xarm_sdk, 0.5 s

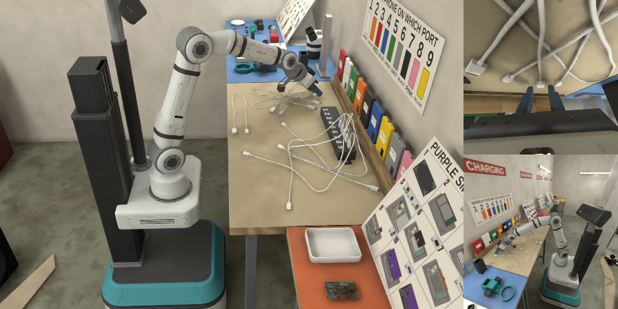R 641 277 23, 64 27 -72, -39 92 -1, 29. Base. Camera 280 -1175 772, 1 81 -59, 100 -2 -1
arm.set_servo_cartesian([641.3, 276.8, 23.4, -179.6, 44.1, -156.9])
arm.set_gripper_position(222)
base.move(0.0, 0.0, 0.0)

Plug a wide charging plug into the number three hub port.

arm.set_servo_cartesian([641.3, 276.7, 38.1, -179.6, 44.1, -156.9])
arm.set_gripper_position(357)
